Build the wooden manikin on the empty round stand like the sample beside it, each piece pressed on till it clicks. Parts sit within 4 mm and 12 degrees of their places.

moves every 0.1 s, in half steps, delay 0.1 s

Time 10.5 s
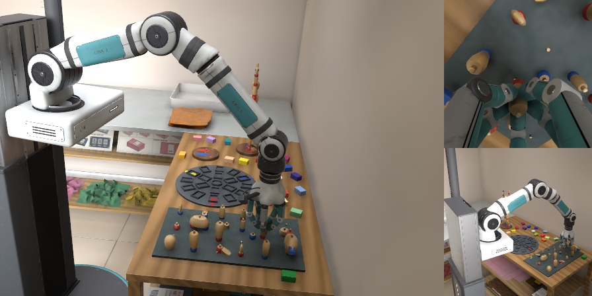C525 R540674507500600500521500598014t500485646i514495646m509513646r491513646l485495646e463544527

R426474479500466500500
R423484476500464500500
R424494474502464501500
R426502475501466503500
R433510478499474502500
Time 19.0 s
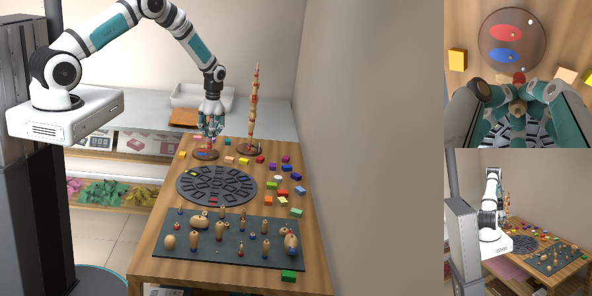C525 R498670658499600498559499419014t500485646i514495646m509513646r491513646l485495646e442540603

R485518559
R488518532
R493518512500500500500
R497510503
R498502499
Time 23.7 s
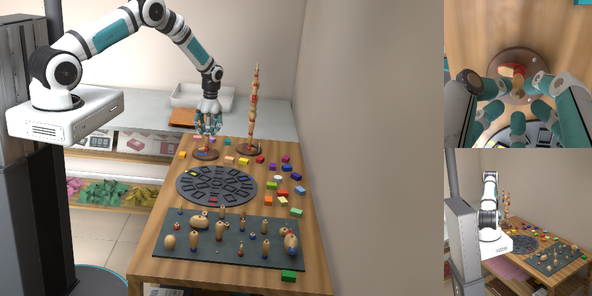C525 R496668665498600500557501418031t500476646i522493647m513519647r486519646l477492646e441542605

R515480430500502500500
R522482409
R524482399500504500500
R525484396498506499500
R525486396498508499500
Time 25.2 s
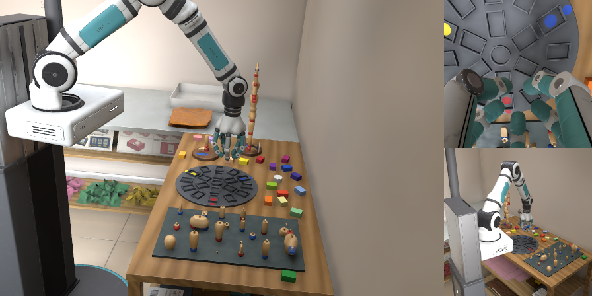C525 R518661585498600501543501410031t500476646i522493647m513519647r486519646l477492646e451524565

R525502396499508497500
R528502394499506497500
R528504394498506499500
R525506396498508499500
R525506396500508500500
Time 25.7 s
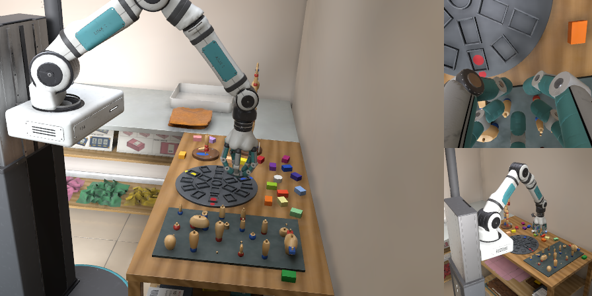C525 R527663554499600500536500407031t500476646i522493647m513519647r486519646l477493646e455527551

R527506396500506500500
R527510396498506499500
R525510396499508497500
R525510396499508497500
R525512396498506499500
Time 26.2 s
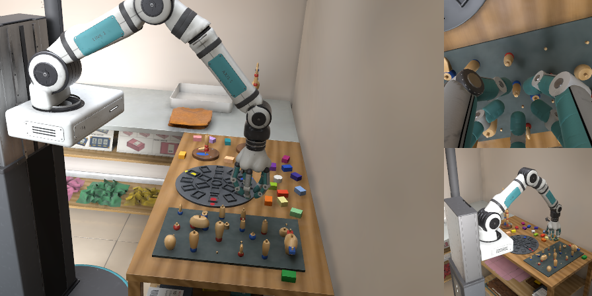C525 R534665528500600500530501405031t500476646i522493647m513519647r486519646l477493646e460534537

R525514396500506500500
R526514398500506500500
R525514402
R519514415
R513512434499502497500
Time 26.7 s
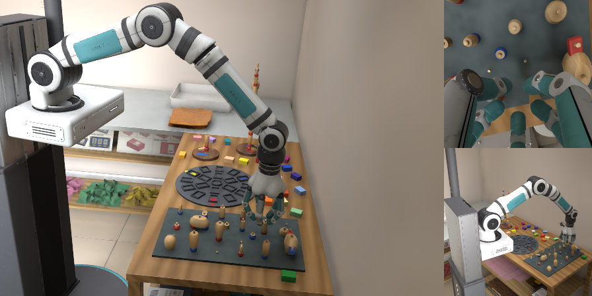C525 R542670498499600500526501403031t500476646i522493647m513519647r486519646l477493646e463547523

R509514458
R503520482
R499520497
hold
hold
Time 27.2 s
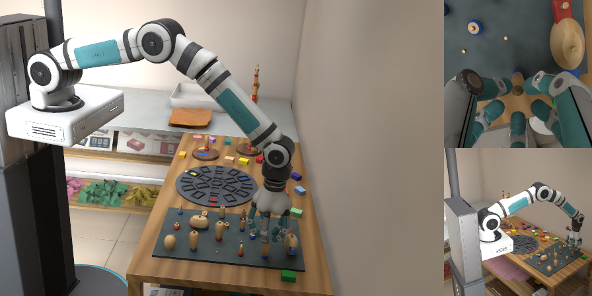C525 R543674493500600500525500403031t500476646i522493647m513519647r486519646l477493646e465552521

hold
R496506498500498500500
R496514498
R497522501
R497522501
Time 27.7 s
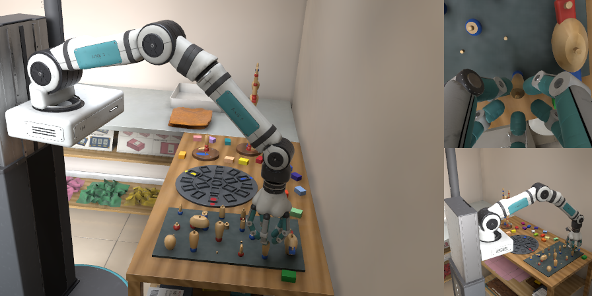C525 R543678493500600500526500403031t500476646i522493647m513519647r486519646l477493646e465554520

R497522501
R498522499
R498516499
R498508499
R498504499
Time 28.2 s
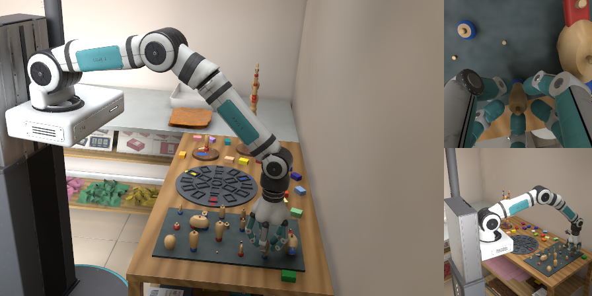C525 R543683493500600500526500403031t500476646i522493647m513519647r486519646l477493646e466558520

hold
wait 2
Rt500502500i497501500m498497500r502497500l502501500
Rt500506500i494502500m496494500r504495500l505502500
Rt500509500i491503500m494492500r506492500l509503500
Rt500509501i495502500m497496500r503496500l509503501
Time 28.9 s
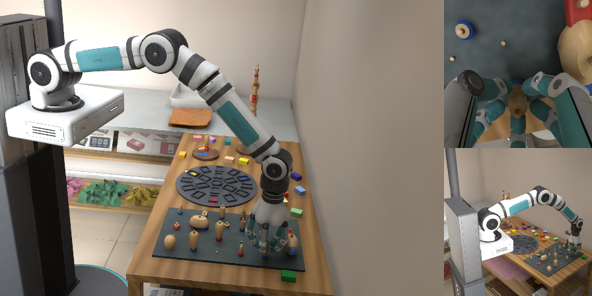C525 R543683493500600500526500403023t500480646i519494647m511516647r489516647l480494646e466558520

Rt500504501i495502500m497496500r503495500l504501501
Rt500502498i495502497m497495497r503496497l503501497
Rt500506495i488503494m492489493r507489493l510503493
Rt500511492i483505489m489484488r511485488l516505489
R498488499t500513492i483506488m489485488r511485488l517506489
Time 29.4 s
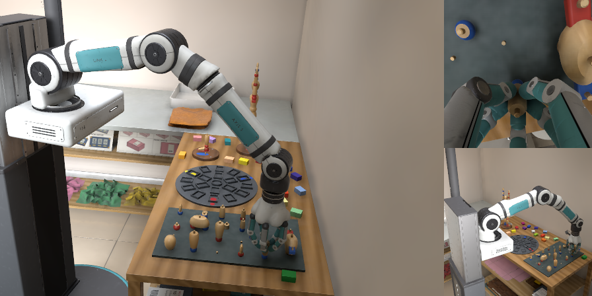C525 R543683493500600500526500403015t500484646i514495647m509512647r491512647l484495646e466558520

R496474498t500512493r511486489
R493466506i484506490
R486466518m490486490
R471466533
R454464552500502500500
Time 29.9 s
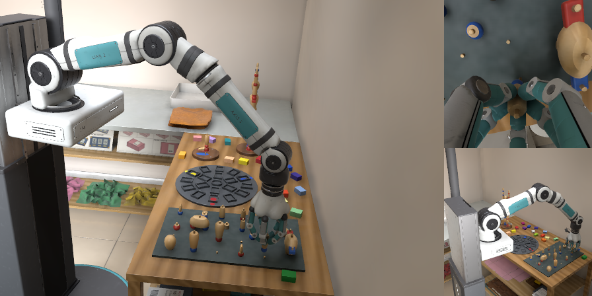C525 R541677496500600500526500403014t500484646i514495646m508512646r491512646l484495646e464549522

R439464565
R432466573
R428472576
R424478576502502501500
R422486575
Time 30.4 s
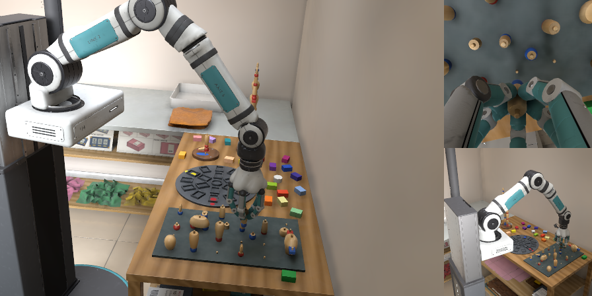C525 R524668515500600500525500403014t500484646i514495646m508512646r491512646l484495646e455529532

R424494576500502500500
R425504572
R427514569501502503500
R438520558
R452524545
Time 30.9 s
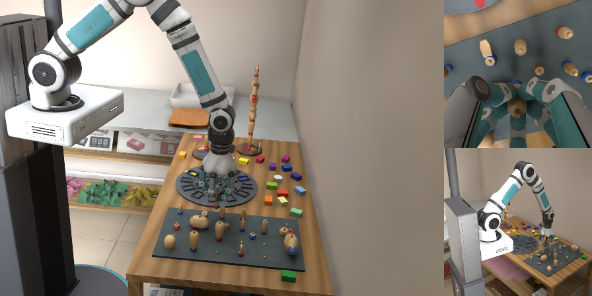C525 R502670536500600500523500403014t500484646i514495646m508512646r491512646l484495646e449520542

R468524528i484507490m490485490r510486490l517505490
R484524511
R495518502
R496510498
R498500499501500498500
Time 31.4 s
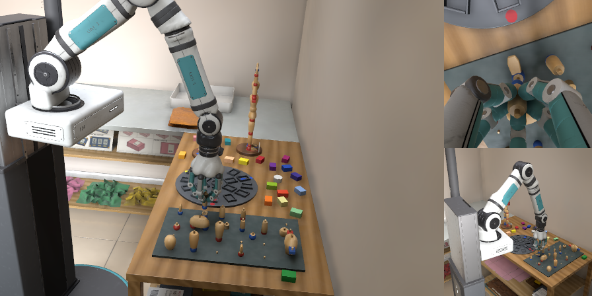C525 R498676540499600500523500403014t500484646i514495646m508512646r491512646l485495646e452523543

hold
hold
R500500496
R501502492501500498500
R499504493
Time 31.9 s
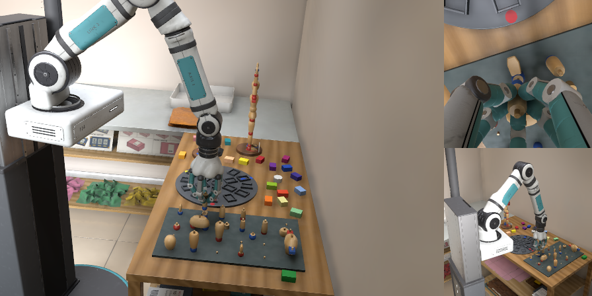C525 R498676540500600500523500403014t500484646i514495646m508512646r491512646l485495646e452523543

R497504497
R498504499
R498508499
R498510499
R498512499
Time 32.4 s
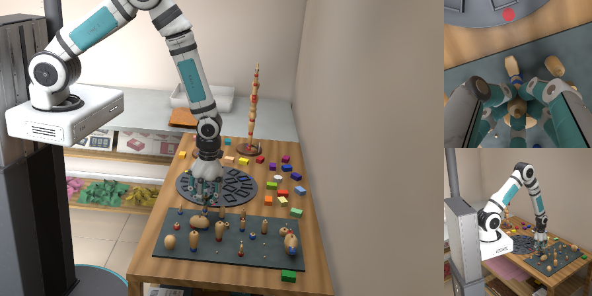C525 R498678539501600500523500403014t500484646i514495646m508512646r491512646l485495646e453524543

R496514498
R494516499
R494518499
R494520499i483506489m489485489r511485489l516505490
R494522499
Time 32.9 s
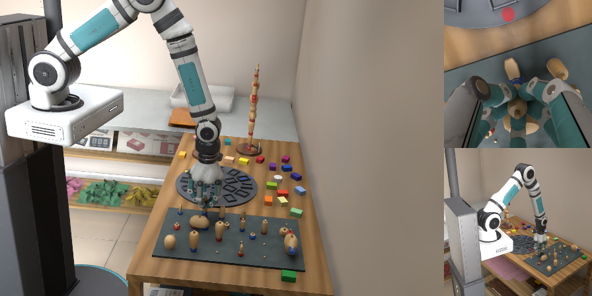C525 R499680539501600500523500403014t500484646i514495646m508512646r491512646l485495646e454526543

R494518499
R496506498
R498494499
R498488499
R498480499
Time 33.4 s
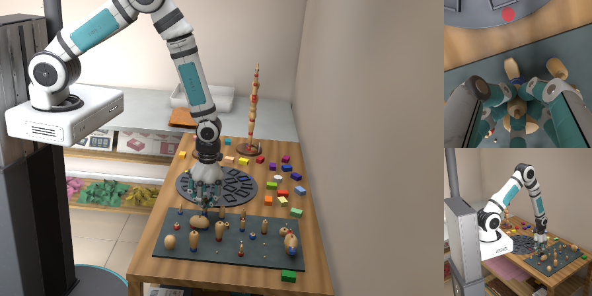C525 R499679539501600500523500403014t500484646i514495646m508512646r491512646l484495645e453525543

R496478498
R496480498
R498488499
hold
hold
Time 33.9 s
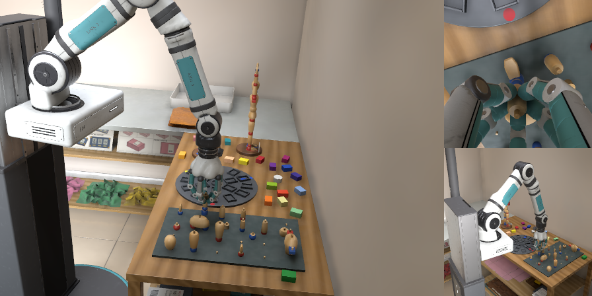C525 R499676539501600500523500403014t500484646i514495646m508512646r491512646l484495645e451522543

hold
R497486501
R496474509
R497470533500496500500
R495472557500488500500
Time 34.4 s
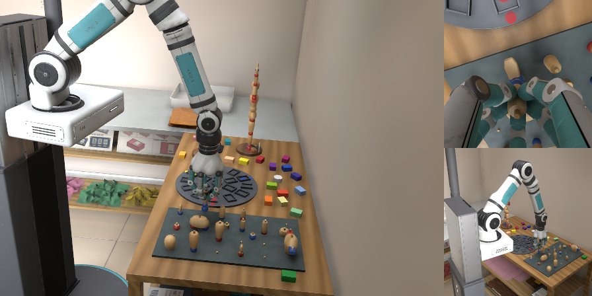C525 R498671543501600500524500403014t500484646i514495646m508512646r491512646l484495645e449519545

R496474575500478500500
R497476582500470500500
R497478582500466500500
R497482577500466500500
R498484575502466501500
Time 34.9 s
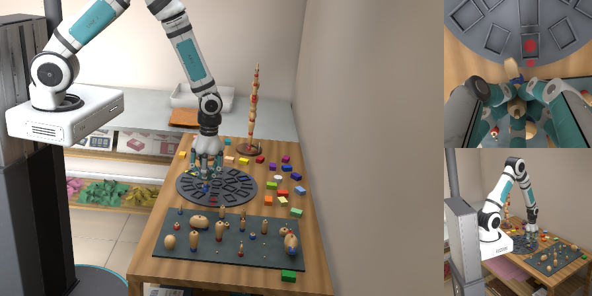C525 R498666564501600500549499413014t500484646i514495646m508512646r491512646l484495645e445516557

R497488577502464501500
R499490578502464501500
R496492579502464501500
R499492578501464498500
R499494578501466498500
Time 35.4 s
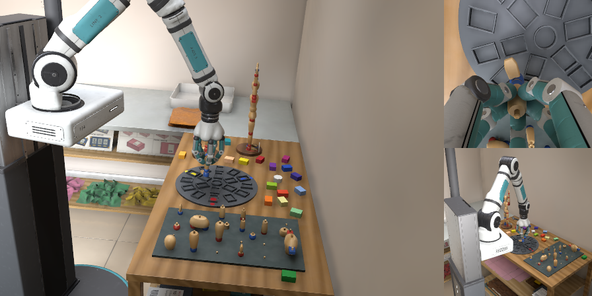C525 R498663586501600500576500435014t500484646i514495646m508512646r491512646l484495645e443517567

R497496577502466501500
R496496579502464501500
R498498580502464501500
R499498578500464500500
R497500577500464500500
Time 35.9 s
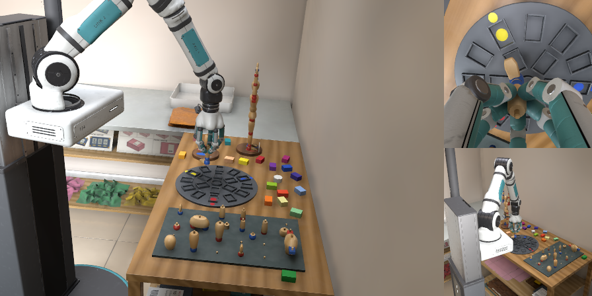C525 R498663610500600500594500467014t500484646i514495646m508512646r491512646l484495645e442520578

R496502579503466499500
R496502579503466499500
R497504577502464501500
R497504577500464500500
R495506578500466500500
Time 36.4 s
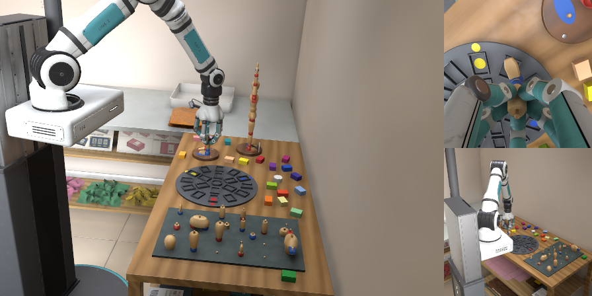C525 R498665630500600500600500497014t500484646i514495646m508512646r491512646l484495645e442527589

R495508583503466499500
R494508585503470499500
R493508582500478500500
R491510570500488500500
R493518547
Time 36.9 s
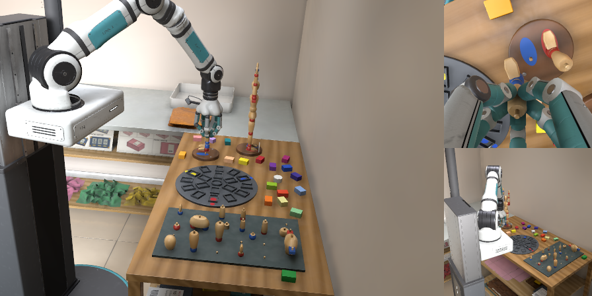C525 R497668652499600500598501520014t500484646i514495646m508512646r491512646l484495645e441536600

R496524524503498499500
R496528509
R497526501
R498516499
hold
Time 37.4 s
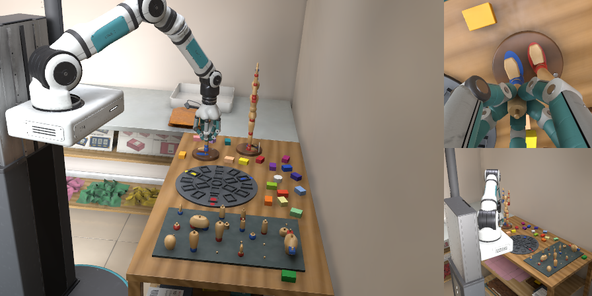C525 R496674656500600501598500521014t500484646i514495646m508512646r491512646l484495645e443542603

hold
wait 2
R496502498500502500500
R494508498
R494510498
R496508498
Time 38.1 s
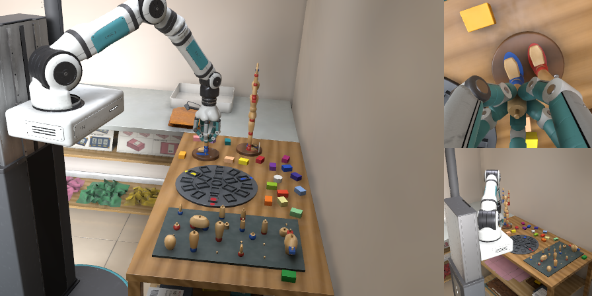C525 R496676656499600501598500520014t500484646i514495646m508512646r491512646l484495645e443543604

R498508499
R498510499
R497514497
R497516497
R496522494
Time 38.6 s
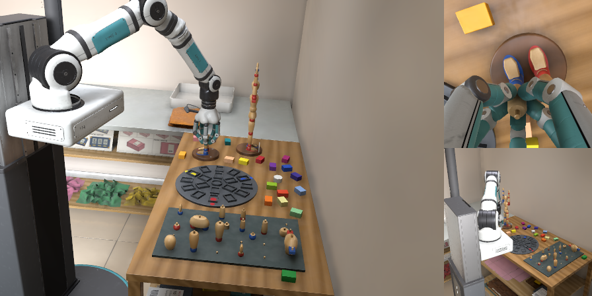C525 R496678656500600501598500520014t500484646i514495646m508512646r491512646l485495645e444544604

R496524494
hold
R496522494
R498510495
R499500497
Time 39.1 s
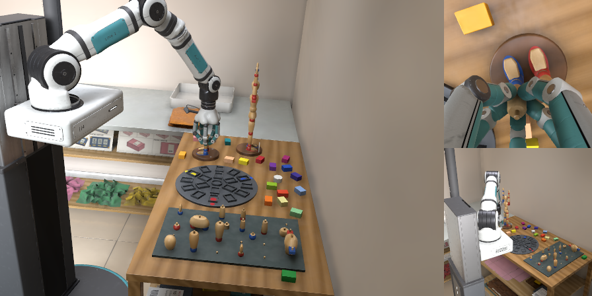C525 R496679656500600501598500520014t500484646i514494645m508511646r491512646l485495645e444544604

R499494497
R499492497
R499492497
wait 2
Rt500506497i491503495m495492495r505493495l509503496
R499494497t500501500i499500500m499500500r500499500l501500500
Rt500499500i501500500m500501500r500501500l499500500
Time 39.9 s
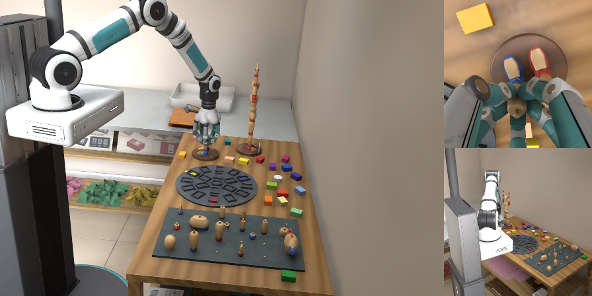C525 R496678656500600501598500520015t500483647i515494646m509512646r491512646l484494646e443544604

Rm500501500r500501500
Rt500500499i500500499m500500499r500501499l499500499
Rt500499499i500500499m501501499r499501499
Rt500495499i504499499m503504499r497504500l495498500
Rt500490500i509498500m507509500r494508501l492497501
Rt500493501i510498500m506508501l493498501
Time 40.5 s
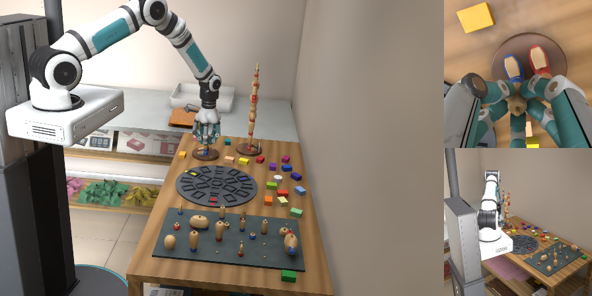C525 R496678656500600501598500520027t500476646i520492646m512517646r488517646l479493646e443544604

Ri506499501
hold
Rr499501500l499500500
hold
hold
R498486499
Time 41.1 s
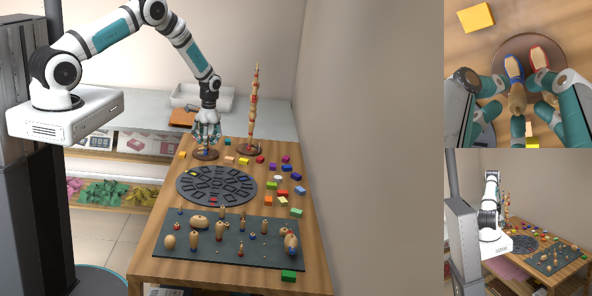C525 R496678656500600501598500520038t500473647i526491647m516522647r485521646l475492646e443544604

R498470499
R498456499
R497450497
R497456481
R497470455
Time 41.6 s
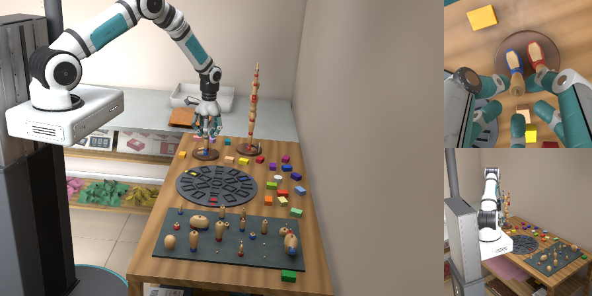C525 R496668655500600501598500520038t500473647i526491647m516522647r484522646l475492646e441536601

R500480428
R501482407
R502482394
R504484389
R506488389
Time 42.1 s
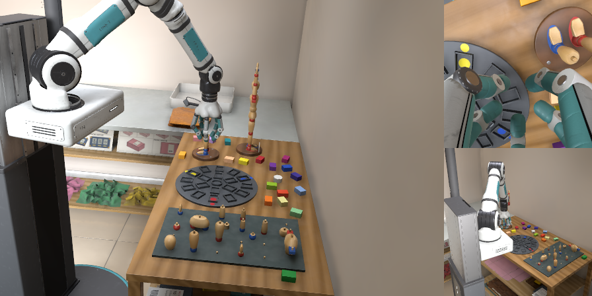C525 R497663627500600502598500520038t500473647i526491647m516522647r484522646l475492646e441525588

R506490389
R506492389
R506492389
R507494388
R509496388
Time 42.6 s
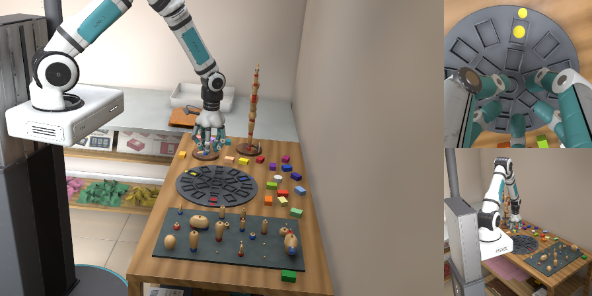C525 R499661599500600502598500520038t500473647i526491647m516522647r484522646l475492646e442518573

R511498389
R511500389
R511502389
R511502389
R511504389
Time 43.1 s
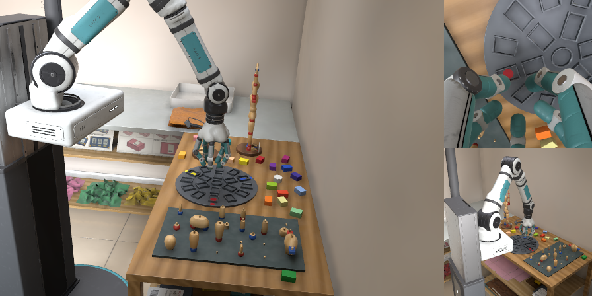C525 R503662569499600502598500520038t500473647i526491647m516522647r484522646l475492646e444516558

R511506389496500498500
R513508390
R514508391
R513510390
R512512392
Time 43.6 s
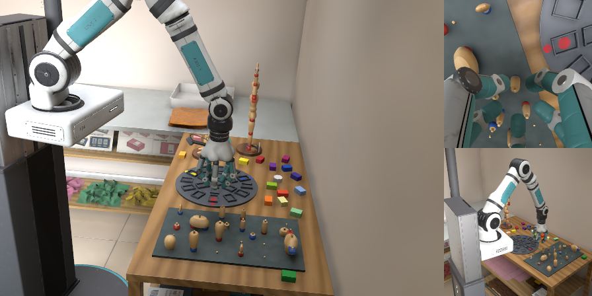C525 R506665539500600501598500520038t500473647i526491647m516522647r484522646l475492646e448519543

R514514393
R512516396
R510514411
R507512429
R503516453
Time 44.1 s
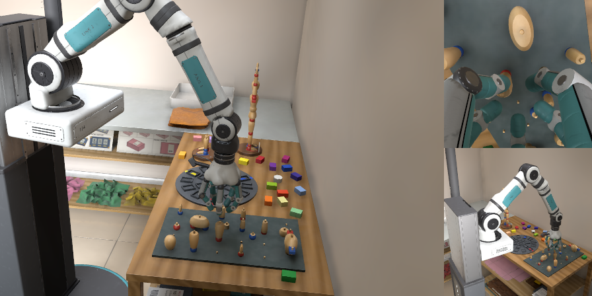C525 R510669513500600501598500520038t500473647i526491647m516522647r484522646l475492646e451525530

R501520478
R500518496
R500508500
hold
hold
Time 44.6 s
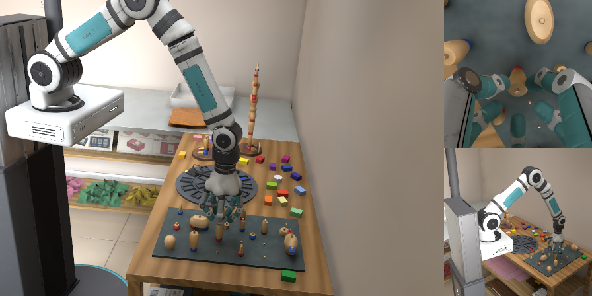C525 R510673510500600500598500520038t500473647i526491647m516522647r484522646l475492646e453528528

R497506501
R496516500500502500500
R496522500
R498524499
R498524499
R497522501
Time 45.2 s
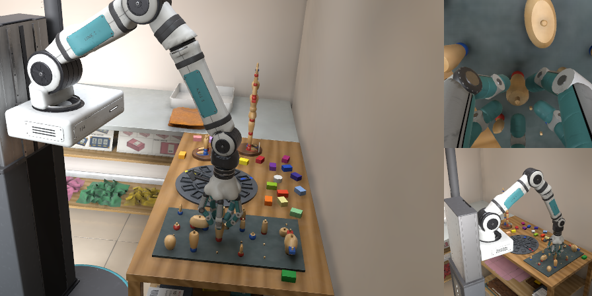C525 R510679511500600500598500520038t500473647i526491647m516522647r484522646l475492646e456532527

R498516499
R498510499
hold
hold
R498498499
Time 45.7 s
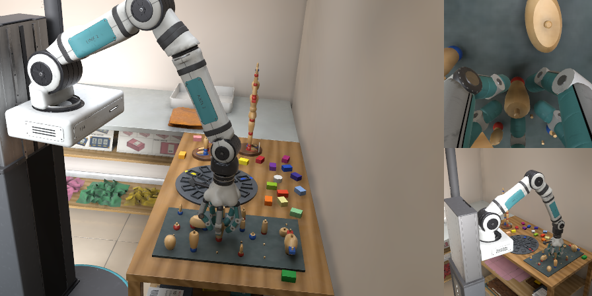C525 R510682511500600500598500520038t500473647i526491647m516522647r484522646l475492646e457533527

hold
Rt500503500i498501500m499498500r501499500l501500500
Rt500506500i495502500m497496500r503496500l505501500
Rt500507500i492503500m495493500r505493500l508503500
Rt500506500i495502500m497496500r503496500l507502500
Rt500506500i494502500m497495500r503496500l505502500
Rt500503498i496501498m498497498r502497498l503501498
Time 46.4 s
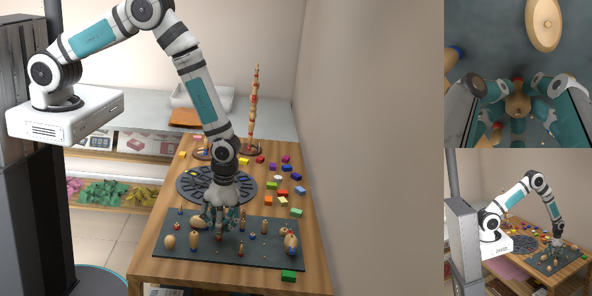C525 R510682511500600500598500520025t500480647i520494647m512517647r488517647l481494647e457533527

Rt500507496i490503494m494491494r506491495l509503495
Rt500511493i484505490m490486490r510486490l516505490
R498496499t500512493i483506490m489485490r511485490l517506490
R498482499
R497466501
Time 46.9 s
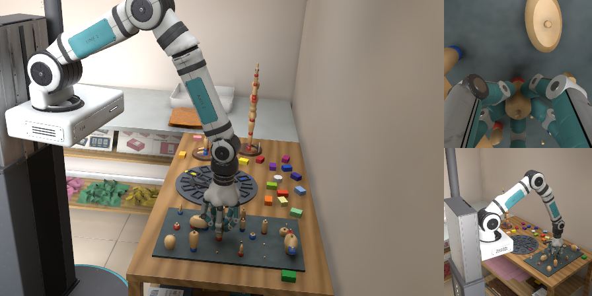C525 R510681511500600500598500520021t500482646i518494646m511516646r489515646l482494646e456532527

R497454512
R497448527
R498444551
R496444575
R495450592
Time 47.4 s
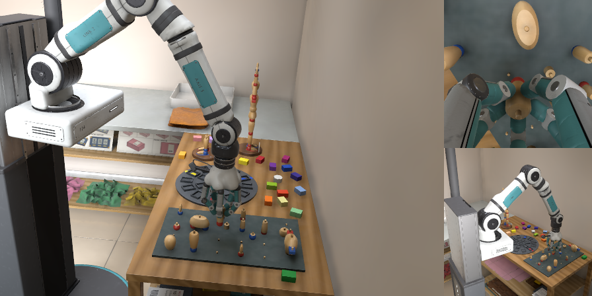C525 R510667522500600500598500520021t500482646i518494646m511515646r489515646l482494646e450522535

R494456595
R491462596
R490468598
R490472600
R491474603
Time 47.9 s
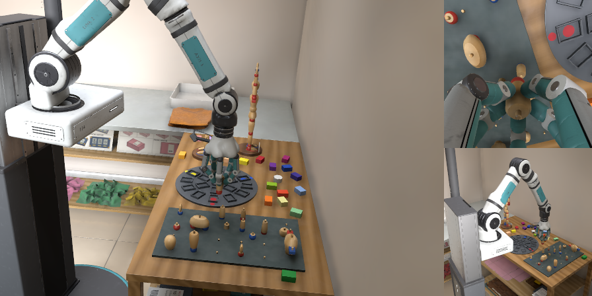C525 R508658546500600499598500519021t500482646i518494646m511515646r489515646l482494646e444515549

R489478602
R489480602
R487482601
R489484602
R488488604
